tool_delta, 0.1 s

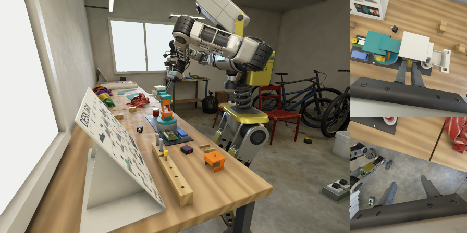R -4 85 1257, 0 100 0, -78 0 63, 64. L -47 161 946, -46 87 -19, -38 1 93, 14. Base. Camera 352, 0 32 95, 100 1 0

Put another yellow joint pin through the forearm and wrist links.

R500500500 L501500500501500499514 B500500500
